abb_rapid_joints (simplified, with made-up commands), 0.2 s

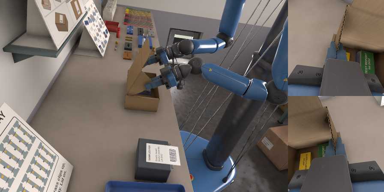R joints -33 -18 114 -40 -50 49, 473 -94 140, 86 -4 -51, -5 -100 -1, 6. L joints -29 -20 115 -39 -48 48, 470 116 139, 86 5 -51, 7 -100 1, 6. Torso joints 752. Base. Camera 595 841 623, -13 -79 -59, -99 5 15
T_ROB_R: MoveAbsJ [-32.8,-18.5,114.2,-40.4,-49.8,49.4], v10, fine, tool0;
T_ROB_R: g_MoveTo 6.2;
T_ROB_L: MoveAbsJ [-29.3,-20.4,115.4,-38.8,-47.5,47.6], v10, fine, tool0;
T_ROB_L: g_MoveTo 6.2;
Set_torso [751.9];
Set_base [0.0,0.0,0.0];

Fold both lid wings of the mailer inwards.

T_ROB_R: MoveAbsJ [-37.9,-20.3,106.9,-62.5,-44.4,74.2], v500, fine, tool0;
T_ROB_R: g_MoveTo 0.1;
T_ROB_L: MoveAbsJ [-34.2,-22.3,108.2,-61.7,-41.3,73.6], v500, fine, tool0;
T_ROB_L: g_MoveTo 0.0;
Set_base [-0.1,0.0,0.0];
